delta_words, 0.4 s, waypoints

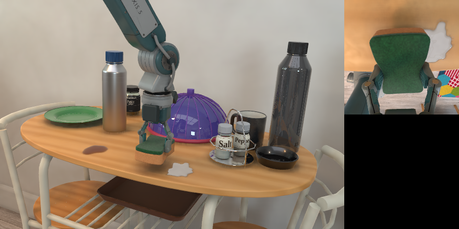R -26 280 713, -1 100 0, 95 1 -32, 48. Base. Camera 330, 1 27 96, 100 -5 0

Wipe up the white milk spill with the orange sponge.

R right 2 down 9 near 3 tipaway 0 close 7 B500500500
